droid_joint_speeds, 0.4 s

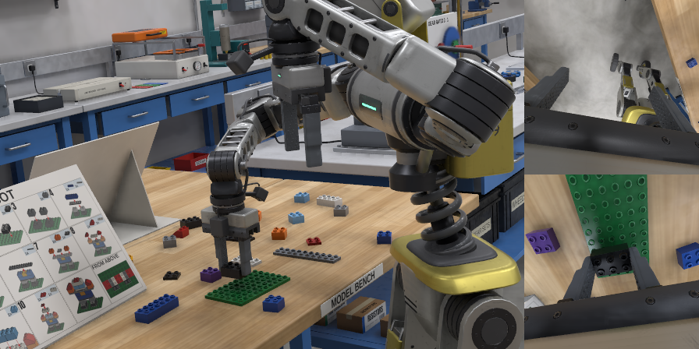R joints 65 54 -86 121 -110 84 25, 349 -196 54, -1 0 -100, -67 74 0, 46. L joints 127 69 -88 117 -59 115 -124, 311 290 380, 0 0 -100, 0 -100 0, 110. Torso joints 477. Base. Camera 594 1448 628, -18 -96 -23, -97 21 -8

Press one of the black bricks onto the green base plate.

[-0.08, -0.05, -0.03, -0.08, -0.09, -0.08, 0.05, 0.67, 0.00, 0.00, 0.00, 0.00, 0.00, 0.00, 0.00, 0.00, 0.000, 0.000, 0.000, 0.000]
